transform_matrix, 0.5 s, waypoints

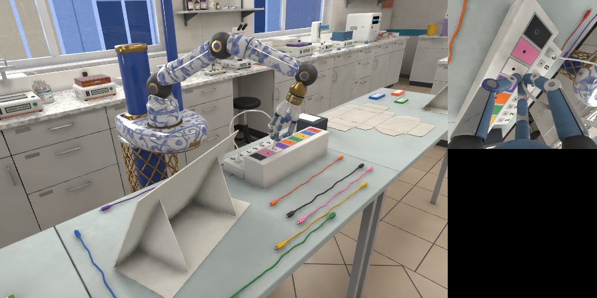R 536 202 160, -32 -20 -93, -94 -5 33, 3, tips 0 -11 148, 8 5 147, -7 4 147. Base. Camera 1182 -605 593, -69 58 -42, 66 75 -4
matrix: 0.114 -0.942 -0.316 0.536 -0.979 -0.052 -0.196 0.202 0.168 0.332 -0.928 0.160; gripper: 0.003; thumb: 0.000 -0.011 0.148; index: 0.008 0.005 0.147; middle: -0.007 0.004 0.147
base: 0.000 0.000 0.000

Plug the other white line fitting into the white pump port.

matrix: 0.096 -0.963 -0.251 0.535 -0.990 -0.067 -0.121 0.202 0.100 0.260 -0.960 0.150; thumb: 0.000 -0.012 0.146; index: 0.007 0.004 0.147; middle: -0.007 0.003 0.146
